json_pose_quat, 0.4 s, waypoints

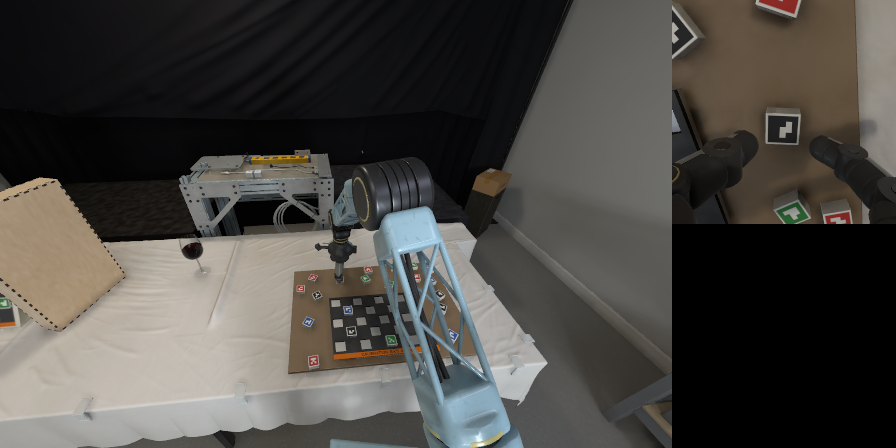R 757 249 812, 0 0 -100, 100 -5 0, 42, tips 0 -34 176, 30 125 157, 0 32 178, -30 123 158. Base. Head 5 35. Camera 28 210 1583, 81 6 -58, 8 -100 0
{"arm": {"position": [0.757, 0.249, 0.812], "rotation": [0.001, 0.725, 0.689, -0.002], "gripper": 0.042, "thumb": [0.000, -0.034, 0.176], "index": [0.030, 0.125, 0.157], "middle": [0.000, 0.032, 0.178], "ring": [-0.030, 0.123, 0.158]}, "base": [0.000, 0.000, 0.000], "head": [0.079, 0.616]}

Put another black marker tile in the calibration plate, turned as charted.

{"arm": {"position": [0.756, 0.250, 0.785], "rotation": [0.001, 0.722, 0.692, -0.001], "gripper": 0.041, "thumb": [0.000, -0.033, 0.176], "index": [0.030, 0.125, 0.156], "middle": [0.000, 0.031, 0.178], "ring": [-0.030, 0.125, 0.157]}}
